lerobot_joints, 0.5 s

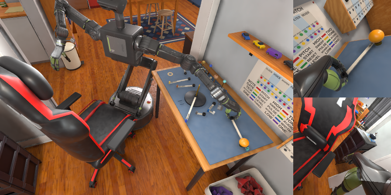R joints 0 120 8 136 83 -50 61, 380 -289 910, 0 0 -100, 100 0 0, 96, tips 15 -12 123, 21 106 124, 4 106 125, -13 107 122, -28 104 102. L joints -34 74 35 46 36 -50 67, 173 915 731, 0 23 -97, 15 -96 -22, 15, tips 17 -32 124, 24 -62 125, 6 -61 125, -10 -43 56, -22 -41 51. Torso joints 259. Base. Camera 971 679 1604, -60 -30 -74, -44 90 -1
{"right_j1.pos": -0.5, "right_j2.pos": 120.4, "right_j3.pos": 8.0, "right_j4.pos": 136.1, "right_j5.pos": 83.4, "right_j6.pos": -50.0, "right_j7.pos": 61.0, "right_grip.pos": 100, "right_thumb_x.pos": 14.9, "right_thumb_y.pos": -12.1, "right_thumb_z.pos": 123.1, "right_index_x.pos": 21.1, "right_index_y.pos": 105.7, "right_index_z.pos": 124.2, "right_middle_x.pos": 3.9, "right_middle_y.pos": 106.3, "right_middle_z.pos": 125.3, "right_ring_x.pos": -12.5, "right_ring_y.pos": 106.7, "right_ring_z.pos": 121.6, "right_little_x.pos": -28.1, "right_little_y.pos": 104.4, "right_little_z.pos": 102.2, "left_j1.pos": -34.2, "left_j2.pos": 74.4, "left_j3.pos": 35.3, "left_j4.pos": 46.2, "left_j5.pos": 36.3, "left_j6.pos": -50.3, "left_j7.pos": 66.7, "left_grip.pos": 15, "left_thumb_x.pos": 17.1, "left_thumb_y.pos": -32.1, "left_thumb_z.pos": 123.8, "left_index_x.pos": 23.9, "left_index_y.pos": -62.3, "left_index_z.pos": 125.4, "left_middle_x.pos": 6.0, "left_middle_y.pos": -61.1, "left_middle_z.pos": 124.7, "left_ring_x.pos": -10.0, "left_ring_y.pos": -43.2, "left_ring_z.pos": 56.0, "left_little_x.pos": -21.7, "left_little_y.pos": -41.5, "left_little_z.pos": 51.3, "t1.pos": 259.4, "forward.pos": 0.0, "left.pos": 0.0, "turn_left.pos": 0.0}

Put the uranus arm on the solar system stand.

{"right_j1.pos": -0.5, "right_j2.pos": 120.4, "right_j3.pos": 8.0, "right_j4.pos": 136.1, "right_j5.pos": 83.4, "right_j6.pos": -50.0, "right_j7.pos": 61.0, "right_grip.pos": 100, "right_thumb_x.pos": 14.9, "right_thumb_y.pos": -12.0, "right_thumb_z.pos": 123.1, "right_index_x.pos": 21.1, "right_index_y.pos": 105.6, "right_index_z.pos": 124.2, "right_middle_x.pos": 3.9, "right_middle_y.pos": 106.3, "right_middle_z.pos": 125.3, "right_ring_x.pos": -12.6, "right_ring_y.pos": 106.7, "right_ring_z.pos": 121.6, "right_little_x.pos": -28.2, "right_little_y.pos": 104.3, "right_little_z.pos": 102.2, "left_j1.pos": -37.1, "left_j2.pos": 72.1, "left_j3.pos": 41.8, "left_j4.pos": 48.3, "left_j5.pos": 39.5, "left_j6.pos": -46.9, "left_j7.pos": 56.9, "left_grip.pos": 1, "left_thumb_x.pos": 17.5, "left_thumb_y.pos": -58.0, "left_thumb_z.pos": 113.4, "left_index_x.pos": 21.8, "left_index_y.pos": -48.3, "left_index_z.pos": 120.4, "left_middle_x.pos": 6.0, "left_middle_y.pos": -49.0, "left_middle_z.pos": 119.1, "left_ring_x.pos": -10.4, "left_ring_y.pos": -42.6, "left_ring_z.pos": 56.1, "left_little_x.pos": -21.2, "left_little_y.pos": -41.0, "left_little_z.pos": 51.7, "t1.pos": 259.4, "forward.pos": 0.0, "left.pos": 0.0, "turn_left.pos": 0.0}
